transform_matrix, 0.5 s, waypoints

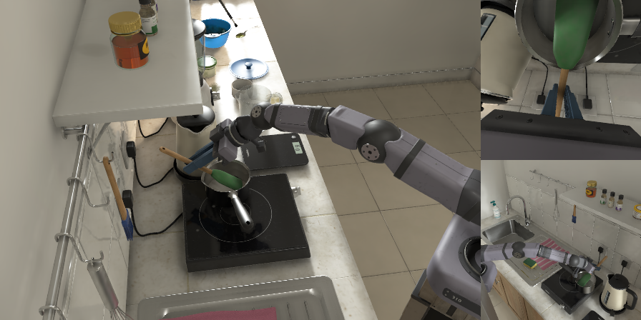R 166 -756 176, 43 -62 -66, 82 57 1, 16. Camera 784 -98 1026, -58 -45 -68, -60 80 -1
matrix: -0.372 0.821 0.433 0.166 0.543 0.571 -0.616 -0.756 -0.753 0.006 -0.658 0.176; gripper: 0.016

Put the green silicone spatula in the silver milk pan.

matrix: -0.372 0.821 0.432 0.165 0.544 0.571 -0.615 -0.754 -0.752 0.006 -0.659 0.170; gripper: 0.000
